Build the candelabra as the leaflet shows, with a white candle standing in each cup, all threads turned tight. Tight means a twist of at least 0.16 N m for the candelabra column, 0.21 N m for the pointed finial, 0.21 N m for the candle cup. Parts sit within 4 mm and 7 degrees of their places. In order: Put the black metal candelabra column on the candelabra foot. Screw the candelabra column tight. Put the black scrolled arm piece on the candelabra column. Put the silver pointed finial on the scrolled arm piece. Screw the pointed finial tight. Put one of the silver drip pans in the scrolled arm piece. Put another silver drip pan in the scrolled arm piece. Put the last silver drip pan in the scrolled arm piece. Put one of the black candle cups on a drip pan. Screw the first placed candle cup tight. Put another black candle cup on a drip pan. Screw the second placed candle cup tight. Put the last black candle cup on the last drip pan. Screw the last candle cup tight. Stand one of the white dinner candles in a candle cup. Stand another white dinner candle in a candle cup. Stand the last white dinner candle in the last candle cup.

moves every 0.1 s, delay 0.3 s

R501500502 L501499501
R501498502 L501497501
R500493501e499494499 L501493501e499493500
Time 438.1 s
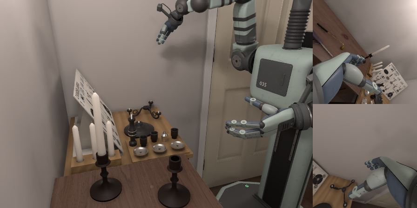C522 R501533515452588498496500600081t513490603i518589604m503590605r489590602e588483507 L549560376427496568563458565081t513510603i518411604m503411605r489410602e671551351

R500487501e498487499 L500486502e499485500
R501481502e498481500 L500480502e499479500
R501477502e499479499 L501476502e499477500
R501473502e500478498 L501473502e499476500
R501474501e500479497 L501473501e499476500
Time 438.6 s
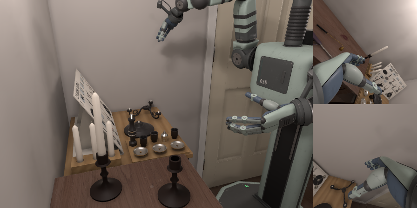C522 R501528514453588499496500600081t513490603i518589604m503590605r489590602e588478507 L549555376427496568563458565081t513510603i518411604m503411605r489410602e671546351

R501476501e499479498 L501476501e499477500
R500479502e499479499 L500477501e499478500
R500479502e498479499 L500478502e499478500
R501480502e498479500 L501479502e499478500
R501480502e499479500 L501479502e500478500
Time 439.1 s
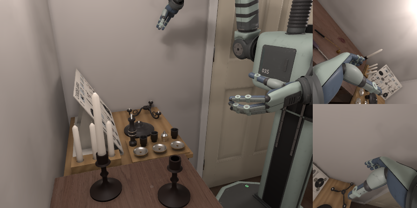C522 R501515514452588498496500600081t513490603i518589604m503590605r489590602e588466506 L549542376427496568563458565081t513510603i518411604m503411605r489410602e671535351

R501479502e499479499 L501478501e499478500
R501477502e499479499 L501478501e499477500
R500478501e499479499 L501478501e499477500
R500479501e498479499 L500477502e499477500
R501479502e498479499 L500478502e499477500
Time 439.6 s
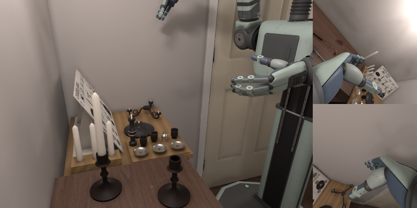C522 R501505515452588498496500600081t513490603i518589604m503590605r489590602e588457506 L549532376427496568563458565081t513510603i518411604m503411605r489410602e671526351

R501480502e499479500 L501479502e499478500
R501482502e498479501 L501481502e499479500
R501488502e497483501 L501488502e499483500
Re498491500
hold
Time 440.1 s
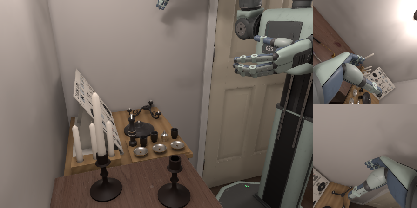C522 R501493514452588498496500600081t513490603i518589604m503590605r489590602e588444506 L549520376427496568563458565081t513510603i518411604m503411605r489410602e671512351

hold
L501498501
hold
R501499501
R499501494498497499500
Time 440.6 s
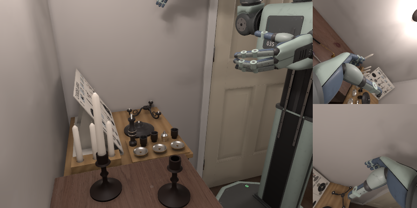C522 R501492514453588499496500600081t513490603i518589604m503590605r489590602e588441507 L549519376427496568563458565081t513510603i518411604m503411605r489410602e671510351

R495505476495489497500e498501500
R493510452491480494500e499501500
R496512431488472491500e499500499 L500499501
R504510422487468489500e499500500
R512506428488469490500e500500501
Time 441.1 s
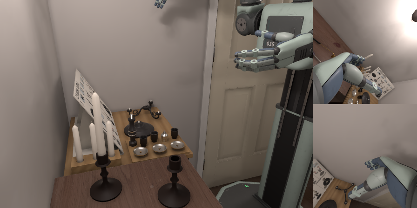C522 R499495504458589486482507598081t513490603i518589604m503590605r489590602e588442507 L550519376427496568563458565081t513510603i518411604m503411605r489410602e671510351

R514502445491475492500e500500502
R511500469495485495500
R505499489
hold
hold
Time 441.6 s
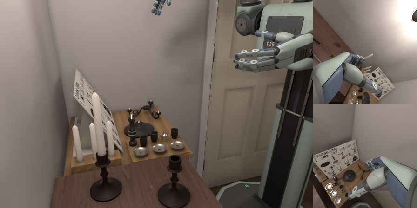C522 R503498471485589457444528578081t513490603i518589604m503590605r489590602e588441507 L550519376427496568563458565081t513510603i518411604m503411605r489410602e671510351

hold
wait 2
R502499503
R502499504
hold
hold
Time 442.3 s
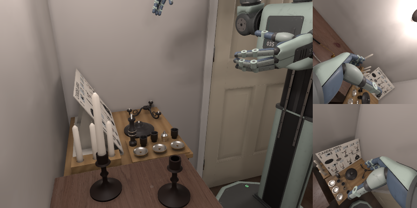C522 R504498470486589457443529577081t513490603i518589604m503590605r489590602e588441507 L549519376427496568563458565081t513510603i518411604m503411605r489410602e671510351

hold
hold
B506497496
B515491490
B527484482
B536478475
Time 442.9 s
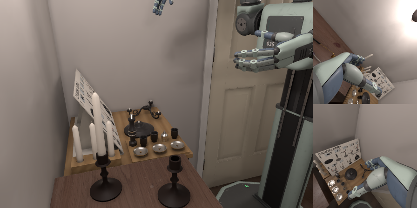C522 R504497471485589457443528577081t513490603i518589604m503590605r489590602e588441507 L549519376427496568563458565081t513510603i518411604m503411605r489410602e670510351

B544473470
B549470466
B552468464
B552468464
B551469465
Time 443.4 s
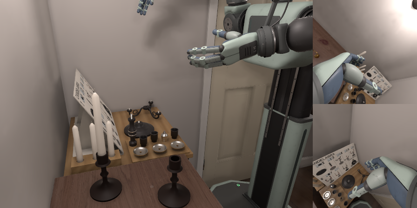C522 R480498487482589458451529582081t513490603i518589604m503590605r489590602e568441516 L517519389434497575569458559081t513510603i518411604m503411605r489410602e635509352

B546472468
B540475472
B531481479
B521488485
B509495493
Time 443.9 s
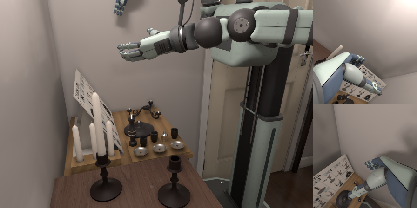C522 R453498511477589461461529588081t513490603i518589604m503590605r489590602e545441529 L477519409443497582575458550081t513510603i518411604m503411605r489410602e592510358

hold
hold
hold
hold
hold
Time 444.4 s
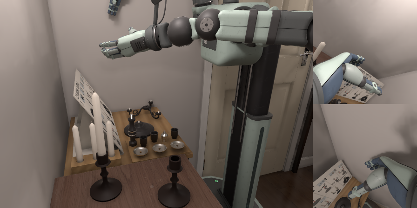C522 R450497516475589461463528589081t513490603i518589604m503590605r489590602e541441532 L471519414446496584577458548081t513510603i518411604m503411605r489410602e583511360

hold
hold
hold
hold
hold
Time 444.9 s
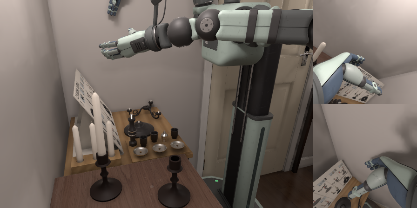C522 R448498517476589461464529589081t513490603i518589604m503590605r489590602e540441532 L470519414446497584577458548081t513510603i518411604m503411605r489410602e582510360

hold
Lr500504501
Li501500500m501500500r500523499
Li502500500r501550481
Lm502500500r502549460
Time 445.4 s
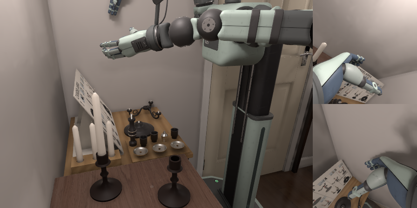C522 R449498516476589461463529589081t513490603i518589604m503590605r489590602e540441532 L470519414446496584577458548081t513510603i518411604m503411605r489410602e582510360

Lr503528457
Lr501507473
hold
Lr500500497
L501499503499500500500t500497501i500505501m500503500
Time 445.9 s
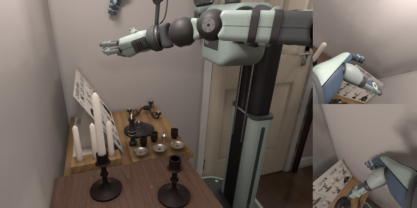C522 R449498516476589461463529589081t513490603i518589604m503590605r489590602e540441532 L470519414446496584577458548081t513510603i520411604m505411605r492466559e582510360

L502498509495502499500t500494501i500509501m500506500r500500499
L502499515491504499500t500491501i500511501m500509500
L501504521487505498500t500490500i500510500m500510500
L501510524484506497500t500490500i500510500m500511500
L501515523483507497500t500490500i500509500m500511500
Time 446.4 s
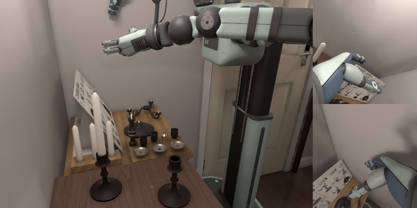C522 R449498516476589461463529589081t513490603i518589604m503590605r489590602e540441532 L471519417448502585578460549074t513505605i520420606m505417605r492466556e580508360

L501519521483507497500t500494500i500504500m500505500
L501521519483507497500t500495500i500503500m500505500
L501522517482506497500m500502500
L501524515482506497500t500487499i500507499m500507499r500500498
L501524515482507497500t500499500i501500500m500501500r501500500
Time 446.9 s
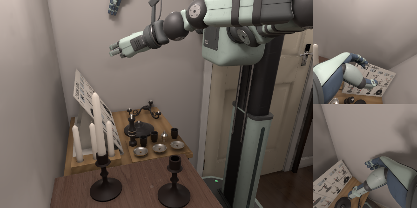C522 R449498516476589461463529589081t513490603i518589604m503590605r489590602e540441532 L471529428459530586582471549049t513492604i520431606m505429605r491466556e571497362

L501525514483507497500t500501500i500498500r500500501
L500525513483507497500i500497500r500500501
L500525513482507497500
L500525513482506497500
L501526513482506497500
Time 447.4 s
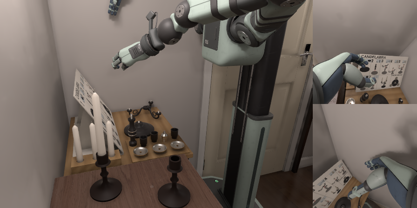C522 R449498516476589461463529589081t513490603i518589604m503590605r489590602e540441532 L471543434471558576587482547044t513489604i520432605m505432605r492466556e559487367

L501526512483507497500
L500526512483507497500
L500526511483506497500
L500527511482506497500e465495529
L501527511482507497500
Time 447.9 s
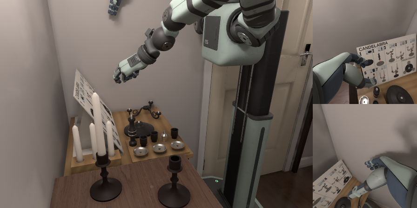C522 R449498517476589461463529589081t513490603i518589604m503590605r489590602e540441532 L472558440483581556591492540045t513489604i520432605m505432605r492466556e542479378

L501527511482507497500
L500527510482507497500
L500527510483506497500
L501528509483506497500
L501527509483506497500
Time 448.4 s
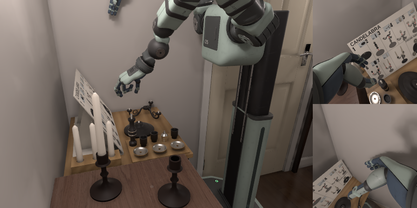C522 R449498517476589461463529589081t513490603i518589604m503590605r489590602e540441532 L472573444493595529595498530045t513489604i520432605m505432605r492466556e525477396

L501524508485506498500
L501518506488504498500
L501511503492502499500
L501505502
hold
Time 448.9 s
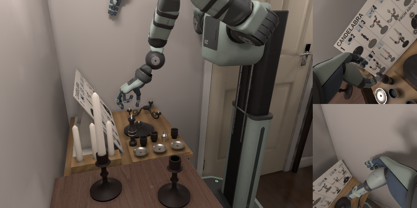C522 R449498517476589461463529589081t513490603i518589604m503590605r489590602e540441532 L472586448498600504598501520045t513489604i520432605m505432605r492466556e514481413

hold
hold
hold
L501499500
hold
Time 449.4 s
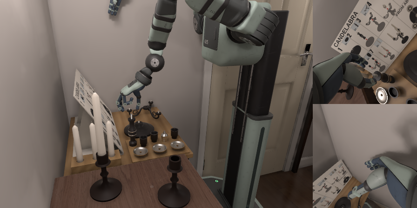C522 R449498517476589461463529589081t513490603i518589604m503590605r489590602e540441532 L472588448499600500598501519045t513489604i520432605m505432605r492466556e512483419

L502499500
L502498500
hold
L502499500
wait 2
L501500500500501500500
L501502500
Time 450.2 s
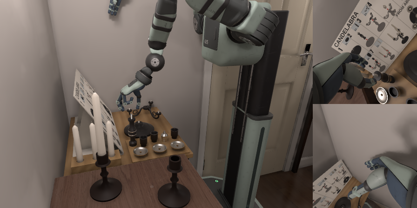C522 R449498517476589461463529589081t513490603i518589604m503590605r489590602e540441532 L472588448499600500598501519045t513489604i520432605m505432605r492466556e512482419

L502505499
L502505499
L502505500
L502505500
L502505500501501499500
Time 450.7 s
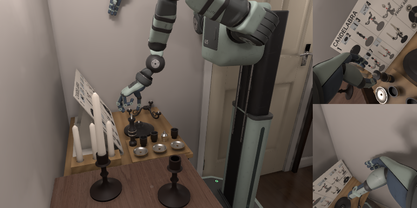C522 R449498517476589461463529589081t513490603i518589604m503590605r489590602e540441532 L472589448499600500598501518045t513489604i520432605m505432605r492466556e511484418

L502505500
L502505499500500500500
L502505499
L502505500
L501505500
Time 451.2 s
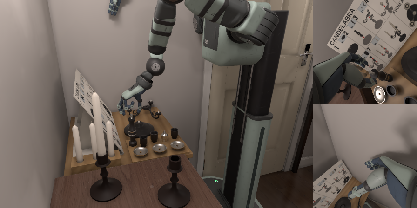C522 R449498517476589461463529589081t513490603i518589604m503590605r489590602e540441532 L473592448500600500598500518045t513489604i520432605m505432605r492466556e510486418

L501505500
L501505500
L501505500
L501505500
L501505500
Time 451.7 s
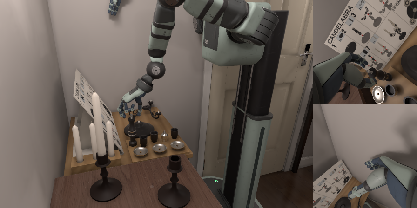C522 R449498517476589461463529589081t513490603i518589604m503590605r489590602e540441532 L473595447500600500598500518045t513489604i520432605m505432605r492466556e509488418

L501505500
L501505500t500497500i500503500m500503500
L501505500t500494500i500505500m500505500
L501504500m500505500
Lt500495500i500505500m500505500
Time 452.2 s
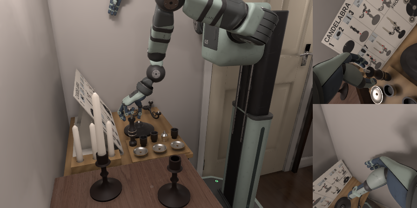C522 R449498517476589461463529589081t513490603i518589604m503590605r489590602e540441532 L473598447500600500598500518044t513489604i520433605m505432605r492466556e509491419

Lt500496500i500505500m500505500
Lt500496500i500504500m500505500
Lt500496500i500504500m500505500
Lt500496500i500504500m500505500
Lt500501500i500505500m500501500
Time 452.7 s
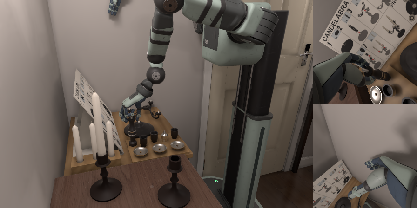C522 R449498517476589461463529589081t513490603i518589604m503590605r489590602e540441532 L473599447500600500598500518029t513482604i520440605m505440605r492466556e508492419

Lt500492498i500503499m500504498r500500499
Lt501480494i499507497m500509496r500500498
L502497501t503471489i498511496m499513494r500500497
L502490501i498512497
L501483503t503473490m499513495r500500498e504490497
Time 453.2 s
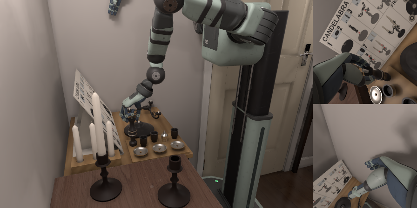C522 R449498517476589461463529589081t513490603i518589604m503590605r489590602e540441532 L473599447500600500598500518025t513480604i520443605m505443605r492466555e508492419

L501478508500501500500i498514496r500500498
L502475515500503500500r500500498
L504474523500504500500
L504476531500504500500t502474490r500500498
L504478539500505500500
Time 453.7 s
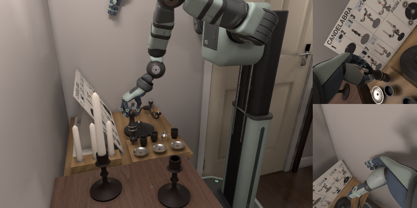C522 R449498517476589461463529589081t513490603i518589604m503590605r489590602e540441532 L473592450500600500599500516022t513478604i519443605m504443605r492466551e510486419

L505482543500506501500
L505487542500506501500r500499498
L505493537500505500500
L504498531500504500500
L504502525501504500500
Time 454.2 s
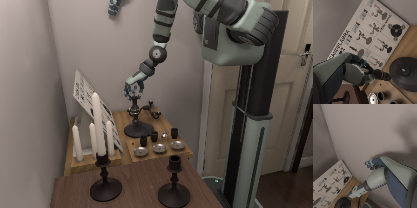C522 R449498517476589461463529589081t513490603i518589604m503590605r489590602e540441532 L475583468500600500600500507022t513478604i519443605m504443605r492466549e511480430

L503502518r500499499
L502501511500502500500
L502500505
L502499501
Le498503496
